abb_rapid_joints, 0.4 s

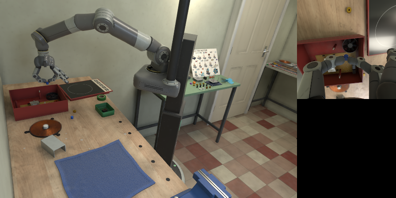R joints -43 58 -40 70 14 78 119, 689 245 1006, -3 -2 -100, -76 -65 3, 6, tips 0 -17 158, 30 119 162, 0 13 160, -30 112 167. Torso joints 862. Base. Camera -201 1317 1615, 19 -87 -46, -96 -27 12
MoveAbsJ [-43.2,58.4,-39.9,69.8,14.1,77.8,119.2], vmax, fine, tool0;
g_MoveTo 6.2;
Set_thumb [0.0,-16.9,158.4];
Set_index [30.3,118.8,161.9];
Set_middle [0.0,12.6,160.3];
Set_ring [-30.3,112.2,167.3];
Set_torso [861.6];
Set_base [0.0,0.0,0.0];

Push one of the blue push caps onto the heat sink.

MoveAbsJ [-43.7,66.5,-37.6,51.8,10.5,85.8,120.3], vmax, fine, tool0;
g_MoveTo 0.0;
Set_thumb [0.0,-12.1,156.0];
Set_middle [0.0,5.6,157.2];
Set_ring [-30.3,111.7,168.2];
